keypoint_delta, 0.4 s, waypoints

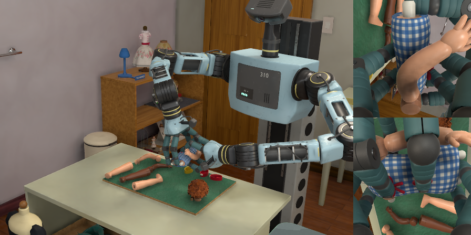R 37 591 1358, 29 96 -2, -64 18 -75, 102, tips 19 -60 131, 19 58 131, -19 61 131, -19 -56 131. L 53 591 1355, -78 25 58, -29 -96 3, 29, tips 19 23 130, 19 -22 131, -19 -21 131, -19 26 130. Base. Camera 733, 1 32 95, 100 -2 0

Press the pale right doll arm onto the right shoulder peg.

R500499501506500506493502491t499494500i500509500m500506500r500489500 L500500499504514500496486501t500480493i500532484m500531485r500471488 B500500500
